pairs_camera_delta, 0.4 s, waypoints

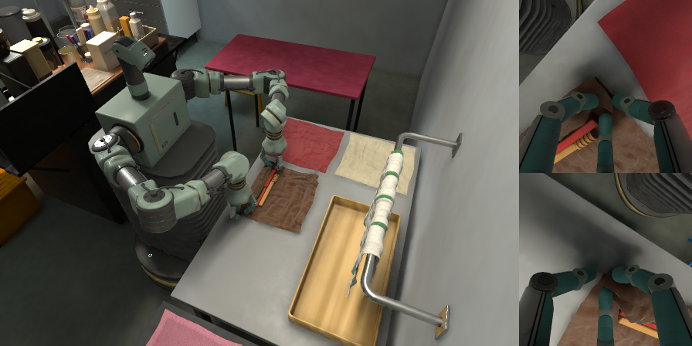R -68 138 1202, 4 68 73, 41 -68 61, 23, tips 0 -21 145, 16 9 145, -17 10 145. L 62 -37 1351, 4 68 73, 58 -61 54, 21, tips 0 19 147, 16 -9 147, -16 -9 147. Base. Camera 1769, -4 -68 -73

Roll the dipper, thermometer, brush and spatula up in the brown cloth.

R: position x=+0 y=-1 z=+1 grip=-3 thumb thumb_x=+0 thumb_y=+3 thumb_z=-1 index index_x=-4 index_y=-2 index_z=+0 middle middle_x=+3 middle_y=-2 middle_z=+0 | L: position x=+0 y=+2 z=+0 rotation rx=+0.0 ry=+0.1 rz=+0.1 grip=-11 thumb thumb_x=+0 thumb_y=-3 thumb_z=+0 index index_x=-2 index_y=+2 index_z=+0 middle middle_x=+2 middle_y=+2 middle_z=+0
